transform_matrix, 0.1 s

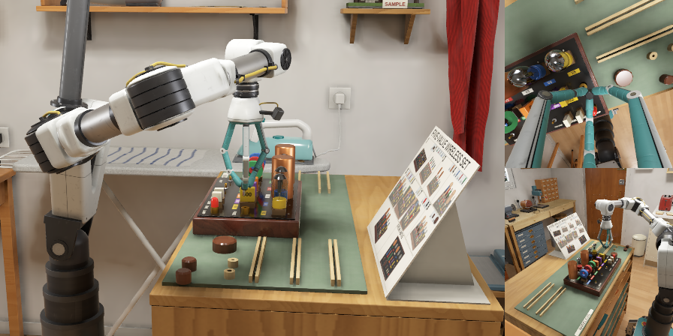R 468 -91 138, 0 2 -100, -79 -61 -1, 10, tips 0 -9 200, 10 7 198, -10 7 198. Base. Camera 610 -1574 527, -8 97 -23, 100 9 1
matrix: 0.607 -0.795 0.003 0.468 -0.795 -0.607 0.017 -0.091 -0.012 -0.013 -1.000 0.138; gripper: 0.010; thumb: 0.000 -0.009 0.200; index: 0.010 0.007 0.198; middle: -0.010 0.007 0.198
base: 0.000 0.000 0.000

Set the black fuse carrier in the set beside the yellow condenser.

matrix: 0.643 -0.766 0.006 0.468 -0.765 -0.643 0.024 -0.072 -0.015 -0.020 -1.000 0.118; gripper: 0.022; thumb: 0.000 0.015 0.191; index: -0.016 -0.009 0.186; middle: 0.016 -0.010 0.184
